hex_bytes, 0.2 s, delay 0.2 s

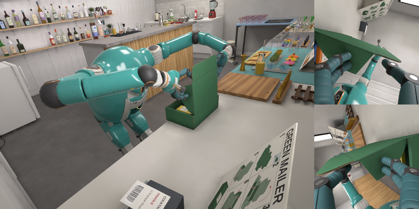R 95 314 733, 65 47 60, -45 87 -20, 65, tips 0 -42 146, 12 40 147, -12 41 146. L 256 312 911, -58 16 -80, 8 -96 -25, 65, tips 0 42 145, 12 -41 147, -12 -41 146. Base. Camera 1326, -5 47 88, 99 11 0

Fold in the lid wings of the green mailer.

7F77FC8028158068047C18008008008008008008007FE80C8008008007F27F28017CD800800800800800800800800800800800800
